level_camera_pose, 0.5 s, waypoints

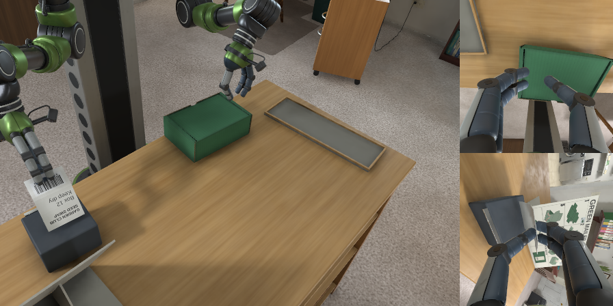R -326 578 511, 56 50 -66, 31 -87 -39, 0, tips 0 -8 145, 12 6 146, -12 6 146. L 70 599 891, 3 100 -3, -72 0 -70, 24, tips 0 21 146, 12 -20 146, -12 -20 147. Base. Camera 746, 6 68 73, 100 -9 0
R419644378556550434531413461000t500500500i500500500m500500500 L518650473503600497428500430024t500500500i500500500m500500500 B500500500

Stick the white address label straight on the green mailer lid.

R460638411549547427531412463000t500503499i500499500m500498499
